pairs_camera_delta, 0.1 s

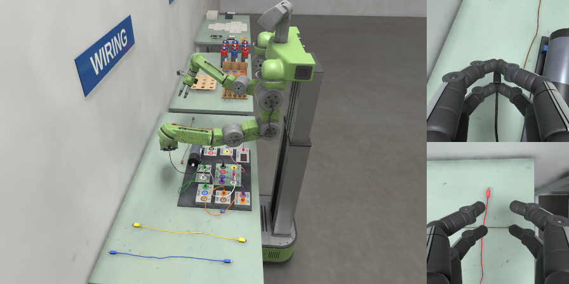R -198 -315 1955, -41 72 57, 8 -59 80, 30, tips 18 -23 147, 18 23 146, -18 23 147, -18 -23 147. L -241 22 1637, -11 26 96, 99 -9 14, 0, tips 18 2 145, 18 -6 146, -18 -8 147, -18 7 146. Base. Camera 1925, 0 -81 -59

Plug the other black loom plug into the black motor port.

R: position x=+0 y=+0 z=+0 rotation rx=-0.1 ry=+0.0 rz=+0.0 grip=-1 thumb thumb_x=+0 thumb_y=+1 thumb_z=+0 index index_x=+0 index_y=+0 index_z=+0 middle middle_x=+0 middle_y=+0 middle_z=+0 ring ring_x=+0 ring_y=-1 ring_z=+0 | L: position x=+20 y=-29 z=+22 rotation rx=-8.6 ry=+10.1 rz=+6.5 thumb thumb_x=+0 thumb_y=-37 thumb_z=-31 index index_x=+0 index_y=+50 index_z=-50 middle middle_x=+0 middle_y=+51 middle_z=-49 ring ring_x=+0 ring_y=-50 ring_z=-49 | base forward=+0 left=+0 turn_left=+0.0
